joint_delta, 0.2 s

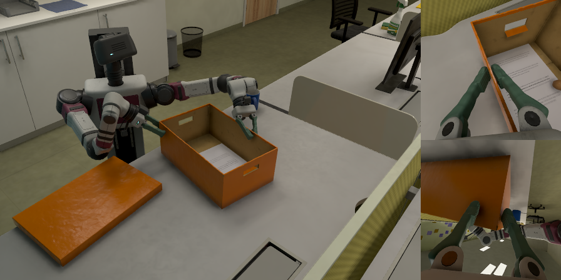R joints 72 -10 92 -125 111 -16, 382 148 883, 3 78 -63, -100 4 0, 45. L joints 23 96 83 -90 57 16, 515 484 888, 82 8 -56, 20 -97 14, 4. Torso joints 433. Camera 1595 25 1683, -79 21 -58, 25 97 2

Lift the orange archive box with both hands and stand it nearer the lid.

R501495494494494492499 L495505506515495498497
